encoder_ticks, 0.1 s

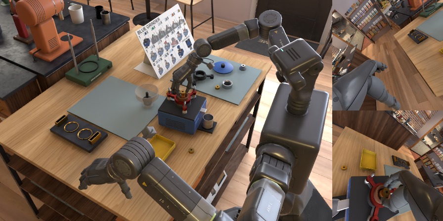R joints 125 53 -130 102 120 -39 -22, 492 -213 183, 0 0 -100, 60 80 0, 29, tips 16 25 124, 24 69 125, 7 69 125, -10 40 65, -22 39 60. L joints 11 109 18 93 107 -78 9, 397 487 409, 0 0 -100, -100 0 0, 96, tips 15 12 123, 21 -106 124, 4 -106 125, -13 -107 122, -28 -104 102. Torso joints 296. Base. Camera 27 858 1142, 34 -65 -68, -90 -44 -2
3466,2653,567,3203,3414,1606,1799,29,16,25,124,24,69,125,7,69,125,-10,40,65,-22,39,60,2176,3293,2250,3111,3262,1162,2153,96,15,12,123,21,-106,124,4,-106,125,-13,-107,122,-28,-104,102,296,0,0,2048

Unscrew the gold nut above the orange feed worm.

3569,2614,439,3279,3240,1703,2149,29,16,25,125,24,69,125,7,69,125,-10,40,66,-21,39,59,2176,3293,2250,3112,3262,1162,2153,96,15,12,123,21,-106,124,4,-106,125,-13,-107,122,-28,-104,102,296,0,0,2048
